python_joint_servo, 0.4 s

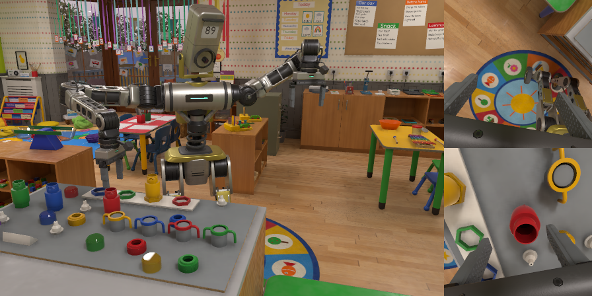R joints 112 71 -122 109 -86 77 -28, 400 -349 136, 0 1 -100, 89 -45 -1, 78. L joints -1 118 20 105 123 -99 23, 337 386 370, 0 0 -100, 0 -100 0, 110. Torso joints 419. Base. Camera 1593 -222 571, -94 20 -27, 21 98 0
right.servo_j([1.954, 1.233, -2.122, 1.895, -1.504, 1.352, -0.486])
right.gripper.move(0.078)
left.servo_j([-0.013, 2.068, 0.357, 1.827, 2.146, -1.736, 0.400])
left.gripper.move(0.110)
torso.move(0.419)
base.move(0.000, 0.000, 0.000)

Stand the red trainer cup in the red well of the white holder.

right.servo_j([1.931, 1.225, -2.128, 1.849, -1.515, 1.334, -0.500])
